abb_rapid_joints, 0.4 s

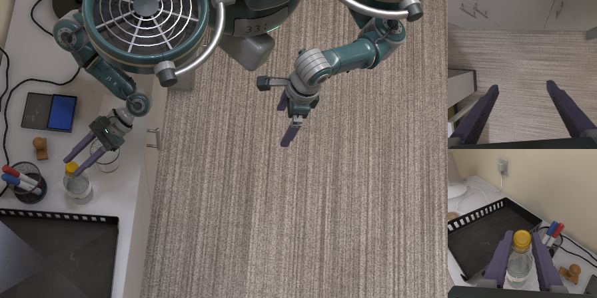R joints -26 55 -19 116 -23 -93 -65, 221 -481 230, 30 -84 -45, -94 -34 0, 30. L joints 90 11 -68 91 -93 103 -27, 339 -7 440, 8 -14 -99, -96 27 -11, 80. Torso joints 823. Camera 826 -400 1844, -31 16 -94, 31 95 6
T_ROB_R: MoveAbsJ [-26.0,54.7,-18.6,116.2,-23.3,-92.7,-65.0], vmax, fine, tool0;
T_ROB_R: g_MoveTo 30.5;
T_ROB_L: MoveAbsJ [89.9,11.1,-67.8,90.8,-92.7,103.4,-27.4], vmax, fine, tool0;
T_ROB_L: g_MoveTo 80.0;
Set_torso [822.8];

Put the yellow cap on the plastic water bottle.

T_ROB_R: MoveAbsJ [-27.0,56.7,-16.0,116.3,-18.5,-90.4,-65.3], vmax, fine, tool0;
T_ROB_R: g_MoveTo 0.2;
